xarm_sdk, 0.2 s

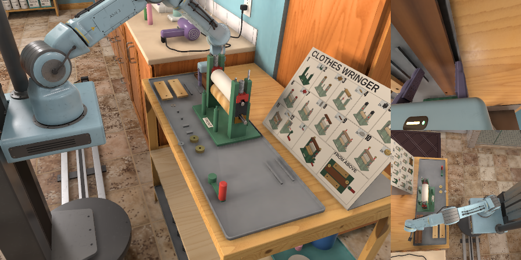R 671 148 27, 0 0 -100, 100 -1 0, 66. Base. Camera 176 -967 644, 28 76 -58, 94 -34 1
arm.set_servo_cartesian([670.5, 147.9, 27.2, -179.8, 0.0, 89.6])
arm.set_gripper_position(777)
base.move(0.0, 0.0, 0.0)

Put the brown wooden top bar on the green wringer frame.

arm.set_servo_cartesian([664.0, 148.0, 26.7, -179.9, 0.0, 89.7])
base.move(0.0, 0.2, 0.0)
